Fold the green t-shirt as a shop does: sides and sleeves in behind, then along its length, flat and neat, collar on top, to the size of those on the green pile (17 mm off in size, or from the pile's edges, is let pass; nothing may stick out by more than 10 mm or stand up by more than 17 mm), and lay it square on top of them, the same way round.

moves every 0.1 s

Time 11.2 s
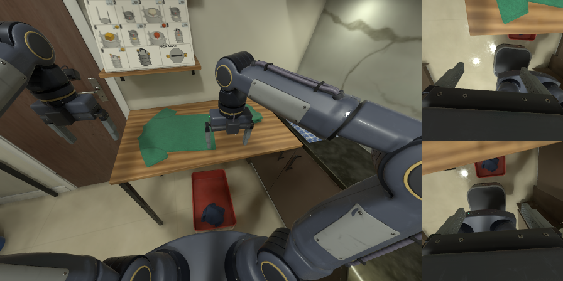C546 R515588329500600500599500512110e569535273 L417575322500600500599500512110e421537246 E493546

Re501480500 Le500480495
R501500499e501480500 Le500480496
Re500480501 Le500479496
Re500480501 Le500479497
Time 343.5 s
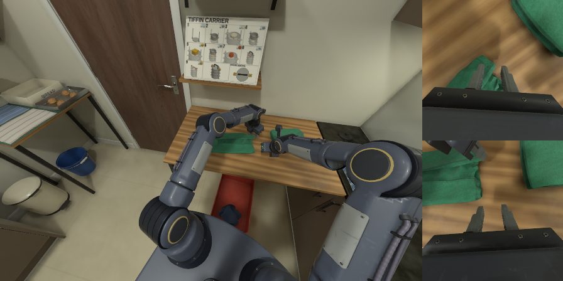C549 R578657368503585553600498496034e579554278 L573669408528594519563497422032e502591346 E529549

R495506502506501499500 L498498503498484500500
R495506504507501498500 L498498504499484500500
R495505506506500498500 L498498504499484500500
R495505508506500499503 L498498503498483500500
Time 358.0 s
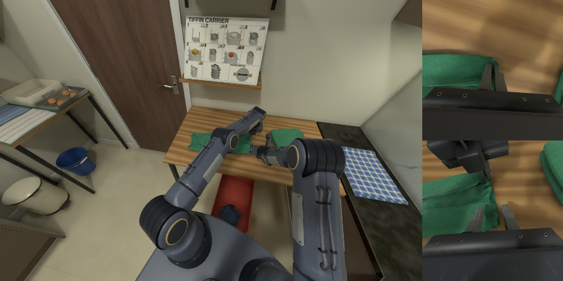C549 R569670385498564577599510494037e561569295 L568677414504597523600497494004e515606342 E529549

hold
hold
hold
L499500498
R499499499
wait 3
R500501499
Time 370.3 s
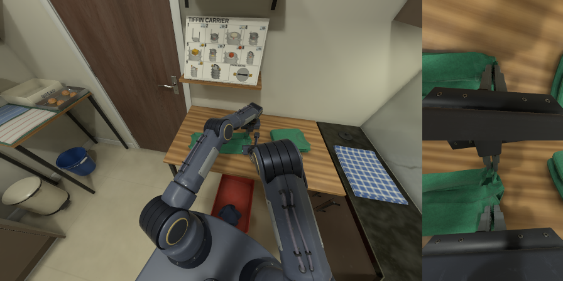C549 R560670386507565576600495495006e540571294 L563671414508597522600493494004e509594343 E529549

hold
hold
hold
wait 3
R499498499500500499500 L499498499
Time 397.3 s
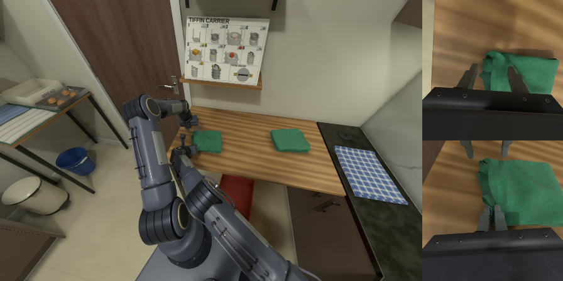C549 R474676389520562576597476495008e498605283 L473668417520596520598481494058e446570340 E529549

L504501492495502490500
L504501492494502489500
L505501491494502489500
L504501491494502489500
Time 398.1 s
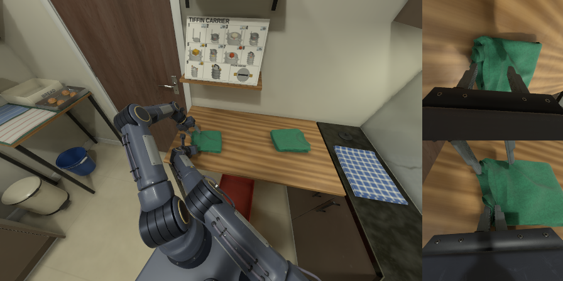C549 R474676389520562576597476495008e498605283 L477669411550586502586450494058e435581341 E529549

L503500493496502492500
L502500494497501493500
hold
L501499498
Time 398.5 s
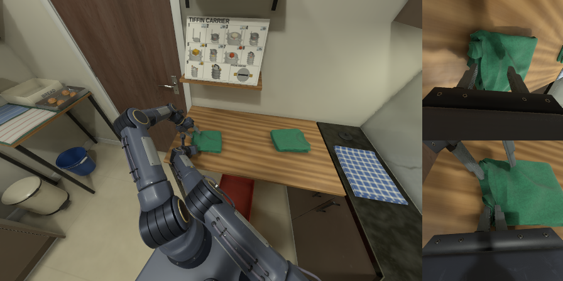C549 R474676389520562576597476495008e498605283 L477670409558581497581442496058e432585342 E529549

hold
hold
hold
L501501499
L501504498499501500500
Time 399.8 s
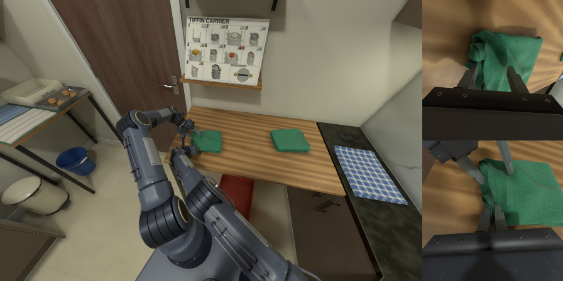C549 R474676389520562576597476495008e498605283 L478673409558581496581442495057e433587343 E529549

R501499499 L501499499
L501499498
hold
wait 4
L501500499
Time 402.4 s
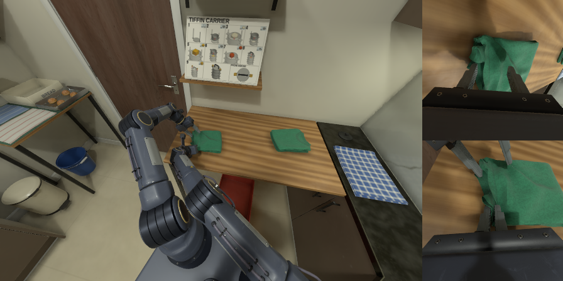C549 R474675389520562576597476495008e498605283 L477670412558581496581442496058e434588344 E529549

L498495501504499505500
L498496502504499507500
L498496503505499509500
L498496504506498510500
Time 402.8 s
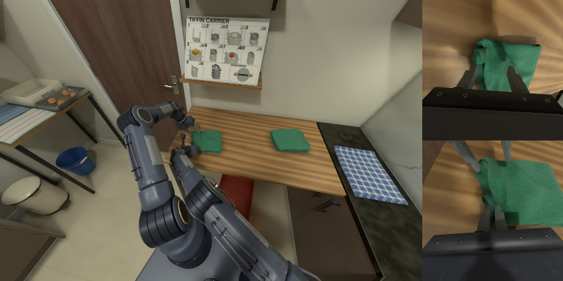C549 R474675389520562576597476495008e498605283 L476669414548588503588452493058e436583343 E529549

L498496505506498511500
L497497504506498511500
L497498504506498511500
L497499504506498511500
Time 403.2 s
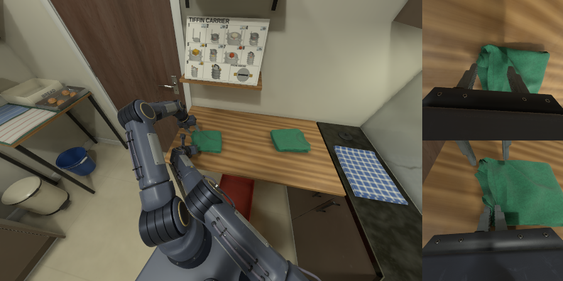C549 R474675389520562576597476495008e498605283 L474669416533593513594467493058e440576341 E529549

L497499505506498511500
L497500504506498511500
L498500504506498510500
L498500503505498508500
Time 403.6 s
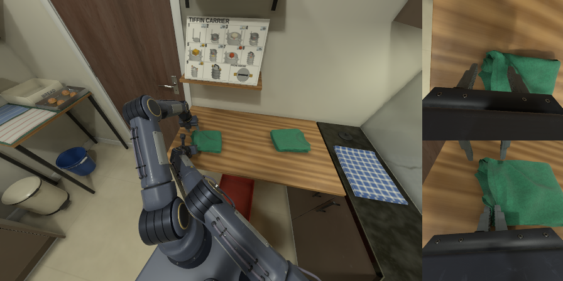C549 R474675389520562576597476495008e498605283 L473669419518596521598483493058e447571341 E529549

L498501502503499506500
L499500500502499504500
hold
hold
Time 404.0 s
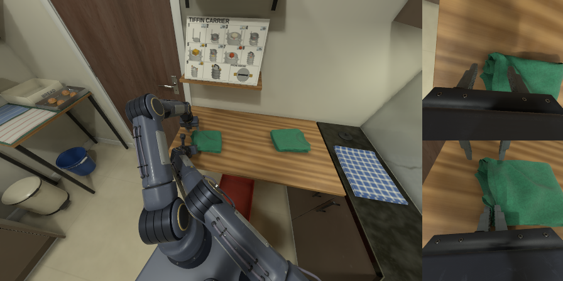C549 R474675389520562576597476495008e498605283 L472670419514596524599487494058e450570341 E529549

hold
L500499499500500500496
L500501497499500500500
L500503496497501500492
L500504495496501501500
L501504495497500501500
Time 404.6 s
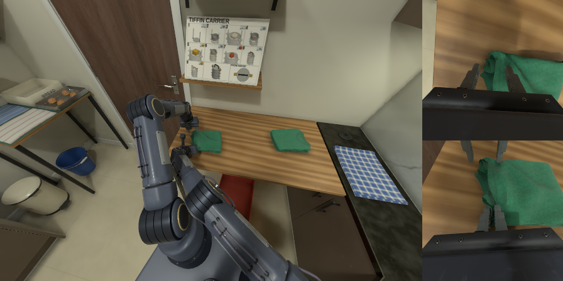C549 R474675389520562576597476495008e498605283 L472671418513597520599488494050e450571342 E529549

L501504496498500500500
L500505497
L500505498
L500505499
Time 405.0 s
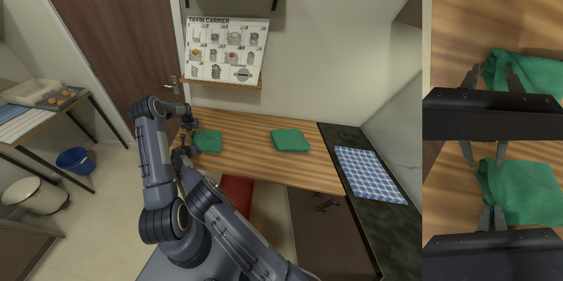C549 R474675389520562576597476495008e498605283 L472673417513597518599487494050e450572342 E529549

L500504499
L500504499
L501505498
L501505498
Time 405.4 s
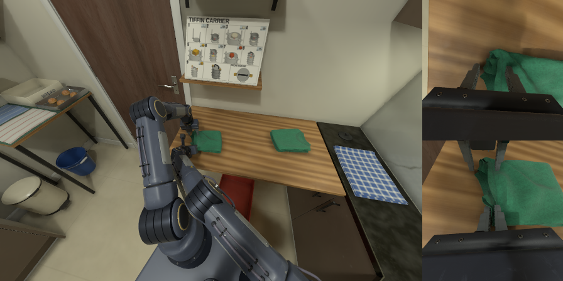C549 R474675389520562576597476495008e498605283 L472676417513597518599488494050e450574343 E529549

L500505499
L500504499
L500504499
L500505499
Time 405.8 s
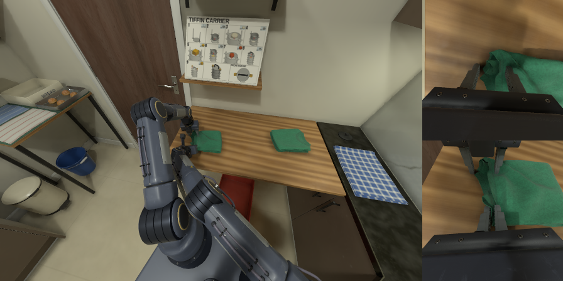C549 R474675389520562576597476495008e498605283 L472678417513597518599487494050e450575344 E529549

L500504499
L500499499
hold
hold
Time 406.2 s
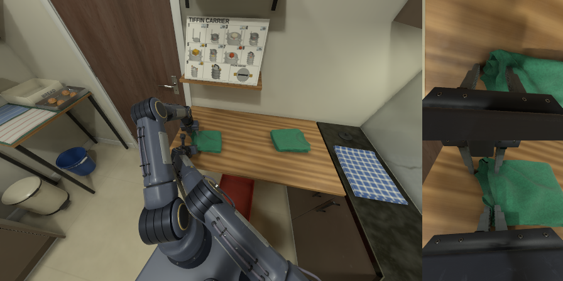C549 R474675389520562576597476495008e498605283 L472678417514597518599487494050e450575344 E529549

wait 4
L501501498
L501501498500500501495
L501501499500500500500
L502501499500500499490
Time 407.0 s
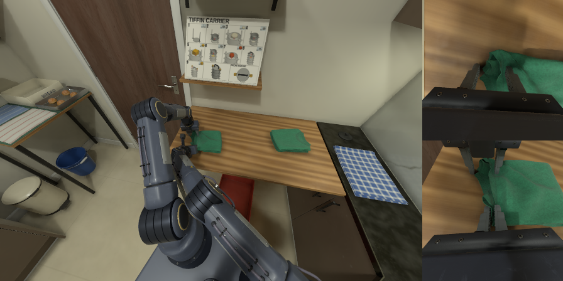C549 R474675389520562576597476495008e498605283 L472678417514597518599487494050e450575344 E529549

L503501498
L504501498500500499489
L503501498
L502501499500500499493
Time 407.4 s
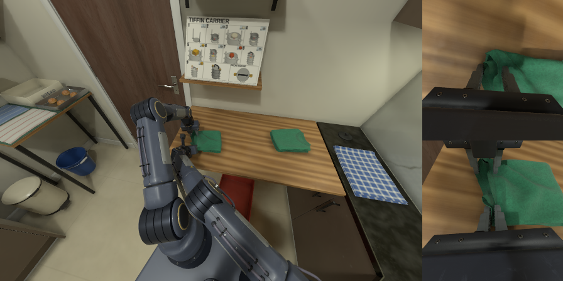C549 R474675389520562576597476495008e498605283 L474678417515597519599485494035e450575344 E529549

L504501498499500499500
L503502498499500498495
L504501498500500498500
L503501498500500498494
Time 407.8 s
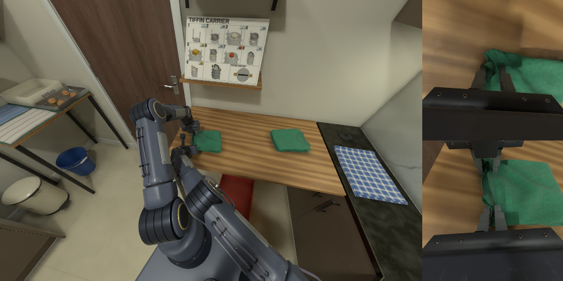C549 R474675389520562576597476495008e498605283 L475678417518597518598483494024e449576344 E529549

L504501498500500497500
L503502498500500497494
L504501498500500497500
L505501498500500498494
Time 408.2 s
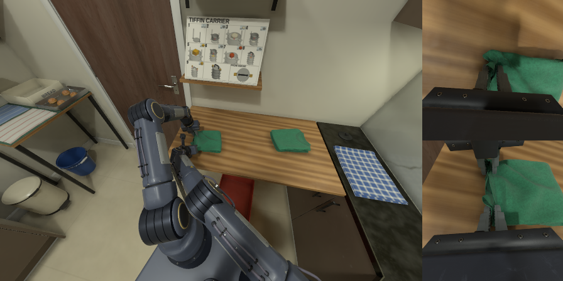C549 R474675389520562576597476495008e498605283 L476678417522596518597478494015e447576344 E529549

L504501498499500498500
L504501498499500498494
L504501499500500499494
L504502498
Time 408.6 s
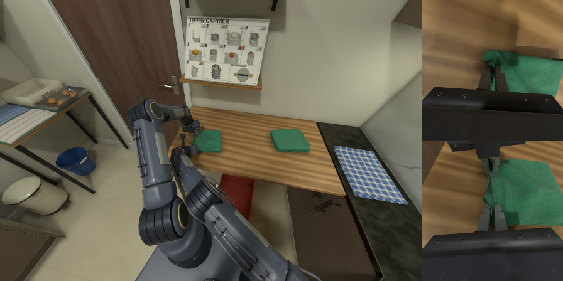C549 R474675390520562576597476495008e498605283 L477677417525595518597476495008e447577344 E529549

L503502498
hold
L502501499
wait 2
L501502498
hold
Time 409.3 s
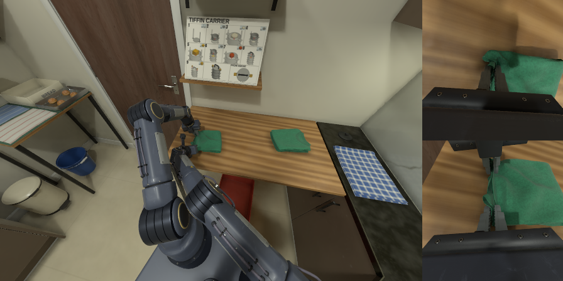C549 R474675390520562576597476495008e498605283 L477677417524595518597476495007e447576344 E529549

hold
hold
R502495499 L503497498500501499500
R503491499500500499500 L504492499500501498500
R504488499 L505488499499500497500
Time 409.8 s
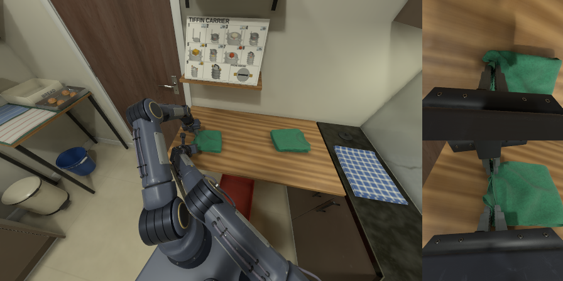C549 R475673389520562576597475495008e498604283 L478675417526595517596474494007e446576343 E529549

R505487499500500499500 L506486499499500497500
R506484498 L507484499500500497500
R507483498500500499500 L507484499500500497500
R508484498 L508484499500500497500
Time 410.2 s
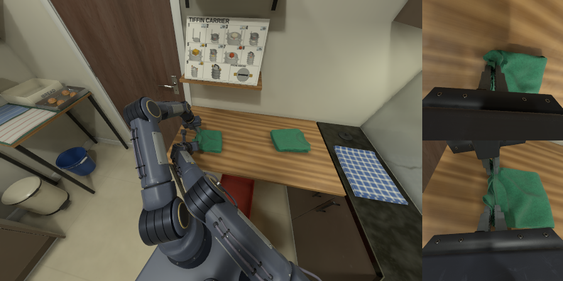C549 R478667389521562575596474495008e498598282 L481669417531594517595470494007e446574342 E529549

R509486498500501499500 L509484499
R509485498 L509485499500500498500
R509487498500500499500 L508487498500500497500
R508488499 L507489499500500497500
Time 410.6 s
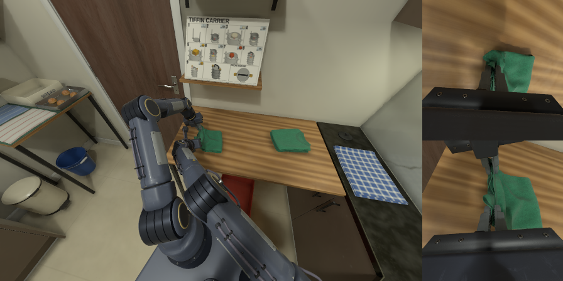C549 R481662389522562575596472495008e499592281 L484663417534593516594467494007e446571341 E529549

R507491498 L507491499
L505494499
hold
hold
hold
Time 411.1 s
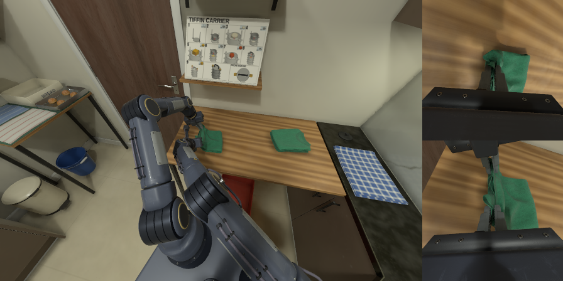C549 R482660389522562575596472495008e500590280 L486662417534592516594466495007e446571340 E529549

R504495499 L503495499501500499500
R507491498501500500500 L505490499
R509489498 L507488498
R509489498 L509488498
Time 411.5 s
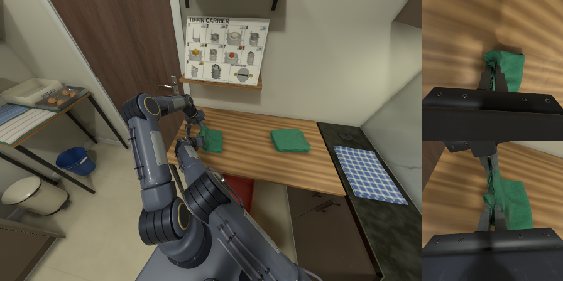C549 R485657389522561576596473494008e500587279 L488658417535592517594465494007e447569340 E529549

R510488498 L510489498
R511488498 L510488498
R511487498 L511488498
R513486498500500501500 L513487498
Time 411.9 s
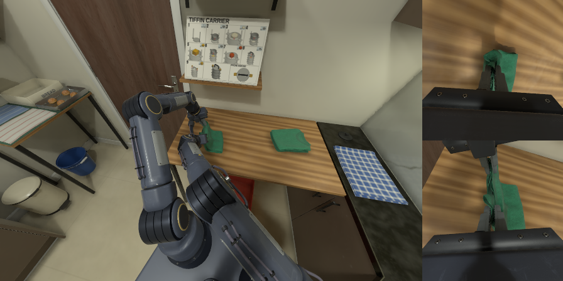C549 R490652389522561576596473495008e502581278 L493654417535592517594465494007e449567339 E529549

R514486498 L513487498
R514486498 L514486498
R514486498 L514486498
R516486497500501501500 L515486498
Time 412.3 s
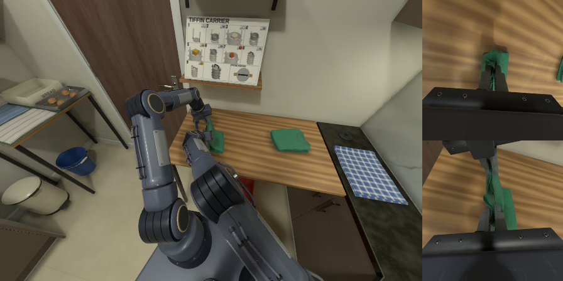C549 R496646388521562576596474495008e505575277 L499648416535592517594465494007e452565338 E529549

R517486497 L516486498
R517486498500500502500 L517486498501500501500
R518486498 L517486497
R519486497501500502500 L518486497500500501500
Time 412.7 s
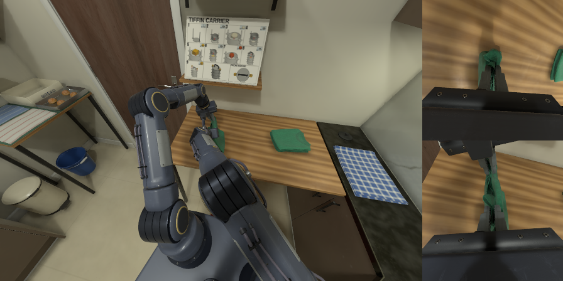C549 R503640388520562576597476494008e510568276 L506642416534592518594466494007e456562337 E529549

R519485497501500502500 L518486498500500501500
R519485498500500502500 L519487498500500502500
R519486498500500502500 L519487497
R520486497500501502500 L519486497501500501500
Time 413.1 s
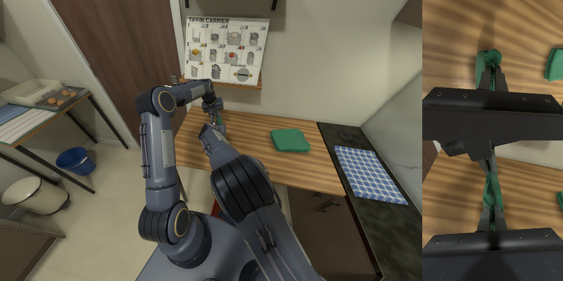C549 R512634387518563576598479494008e515562275 L514637415532593517595469494007e461561337 E529549

R520485497500500502500 L518485498501500502500
R520485498 L519485498501500502500
R520487498500500501500 L519486497
R519487497500500502500 L519487497501499501500
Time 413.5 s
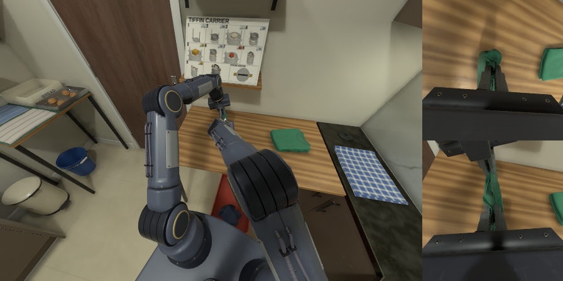C549 R520629387516563576598482495008e522556274 L522631415530594519595471494007e467560336 E529549

R520487497 L519488498
R520488497 L520489497501499501500
R520490497501499500500 L520489497
R521490497 L520489497501499500500
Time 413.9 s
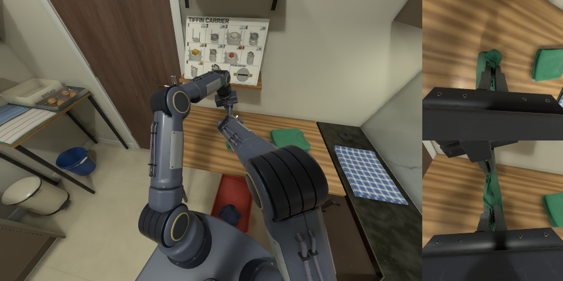C549 R529624386515563576598483495008e529551272 L530626414528594520596472496007e473560336 E529549

R521491497502499500500 L519491498501499500500
R521492498502499500500 L519492498501499500500
R520493498502498500500 L518493498501499500500
R519494497502498500500 L518494497501499500500
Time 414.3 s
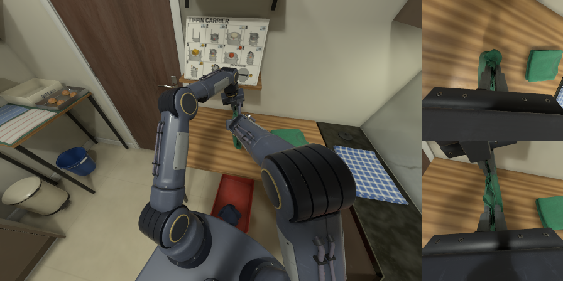C549 R537621386513561578598483497008e535548271 L538624414528594522596472497007e478561336 E529549

R519495497 L518495497501498500500
R518496497501499500500 L517495497502498499500
R516496497502498500500 L516496498
R516496497 L515497497501499500500
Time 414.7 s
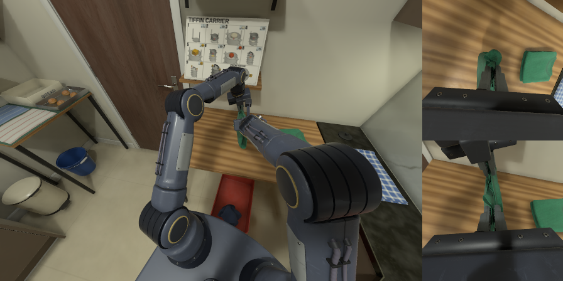C549 R545620385511559580598482499008e540546270 L545622414528593524596472498007e482561336 E529549

R515497498501499500500 L514498498501498500500
R515498498501499500500 L513497498502498500500
R513498498501499500500 L512498498
R511498497501499500500 L511498497501499500500
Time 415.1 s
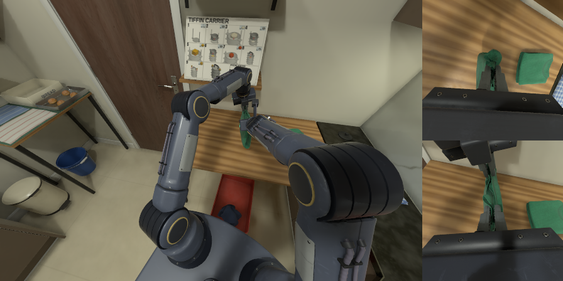C549 R551619385510558581598483500008e544545270 L551622413527593526596472500007e487562336 E529549

R507499498 L506499498
hold
hold
hold
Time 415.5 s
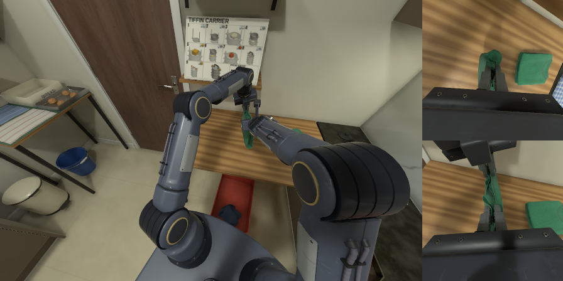C549 R552619385510558581598482501008e545545270 L552622413527593526596472501007e488563336 E529549

hold
hold
hold
hold
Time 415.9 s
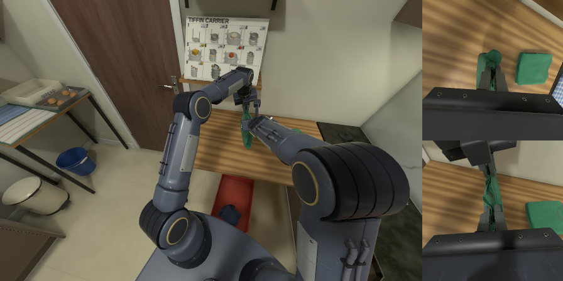C549 R552619385510558581598482501008e545545270 L552622413527593526596472501007e488563336 E529549

R500499498
hold
hold
hold
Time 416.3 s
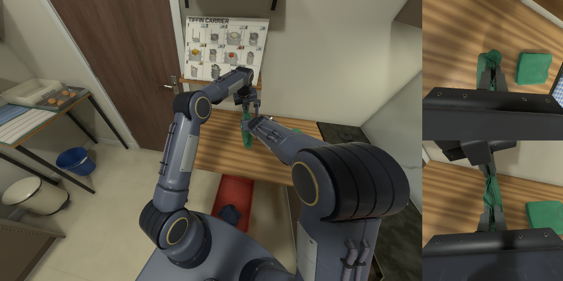C549 R552619385510558581598482501008e545545270 L552622413527593526596472501007e488563336 E529549

hold
hold
hold
hold
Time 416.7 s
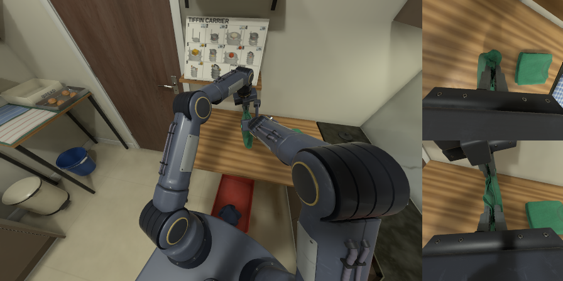C549 R552619385510558581598482501008e545545270 L552622413527593526596472501007e488563336 E529549

hold
hold
hold
hold
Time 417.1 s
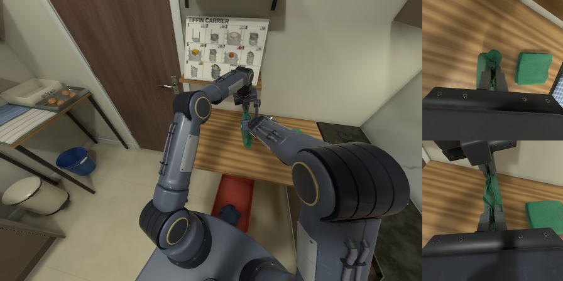C549 R552619385510558581598482501008e545545270 L552622413527593526596472501007e488563336 E529549

hold
hold
R499499499 L499499499
R497499499 L497499499 B500499498
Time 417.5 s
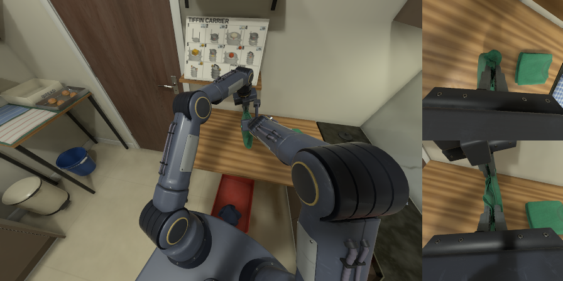C549 R551619385510558581598482501008e545545270 L551622413527593526596472501007e488563336 E529549

R494499500501499500500 L493499500 B501498496
R491499501 L490498501500499500500 B501498494
R488499502500498500500 L486499502500498500500 B501497492
R485499502500498500500 L482499502500497500500 B501496490
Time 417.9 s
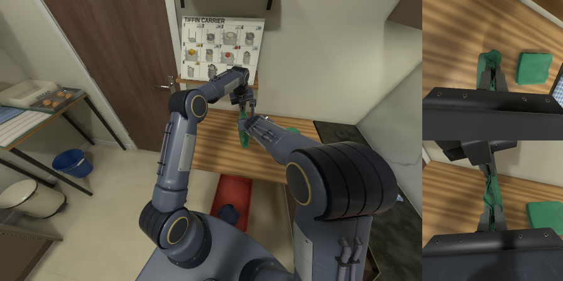C549 R547619386508558581598482503008e543546270 L546622415526593527596472503007e485561335 E529549

R483499502500497500500 L479499502501497500500 B502494488
R479499503500497500500 L477499503501497500500 B502494487
R477499504500497501500 L473499504500497500500 B502493485
R472499504500496501500 L469499504500497500500e481497501 B502492482
